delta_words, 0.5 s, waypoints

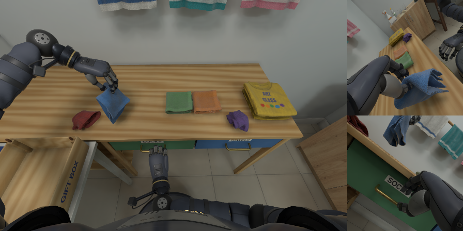R -86 634 231, -11 75 65, -13 -66 74, 26, tips 15 27 125, 21 67 125, 4 68 126, -13 68 122, -28 70 109. L -246 391 403, 17 99 0, -98 17 -1, 6, tips 17 -34 124, 23 -56 125, 5 -55 126, -13 -49 122, -28 -50 109. Base. Head 0 54. Camera 1354, 0 81 58, 100 0 0

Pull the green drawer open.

R left 13 down 25 away 14 tipaway 1 cw 2 open 1t500500500i500500500r500499500l500501500 L right 0 close 6t502469487i497515493m500511495r500500500l500500500
